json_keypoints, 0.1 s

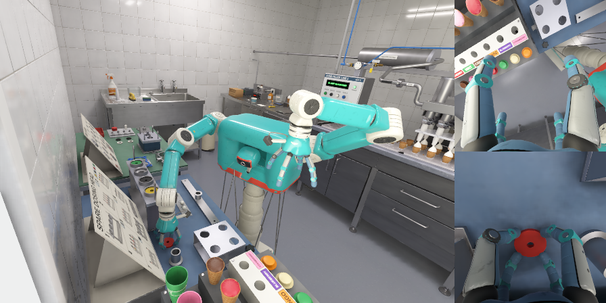R 563 -59 12, 1 1 -100, 90 43 1, 47, tips 0 -30 123, 30 0 123, 0 30 123, -30 0 123. L 390 322 418, 0 0 -100, 0 -100 0, 126, tips 0 73 123, 73 0 123, 0 -73 123, -73 0 123. Base. Camera 1000 534 736, -73 -55 -39, -63 77 8
{"right": {"points": [561.9, -60.0, 132.2, 532.8, -73.7, 11.9, 592.9, -44.9, 12.5], "thumb": [0.0, -29.8, 123.0], "index": [30.1, 0.0, 122.9], "middle": [0.0, 30.2, 123.2], "ring": [-30.1, 0.0, 122.9]}, "left": {"points": [390.3, 321.9, 537.6, 390.1, 248.8, 417.7, 390.0, 394.9, 417.6], "thumb": [0.0, 72.7, 123.1], "index": [72.8, 0.0, 123.1], "middle": [0.0, -72.8, 123.1], "ring": [-72.8, 0.0, 123.1]}, "base": [0.0, 0.0, 0.000]}

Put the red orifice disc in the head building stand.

{"right": {"points": [561.7, -60.2, 130.2, 539.1, -70.7, 10.0, 585.7, -48.4, 10.4], "thumb": [0.0, -24.2, 121.5], "index": [21.7, 0.0, 120.4], "middle": [0.0, 21.9, 120.7], "ring": [-23.6, 0.0, 121.1]}, "left": {"points": [390.6, 321.8, 537.6, 390.5, 248.7, 417.6, 390.4, 394.8, 417.6]}, "base": [-0.2, 0.0, 0.000]}
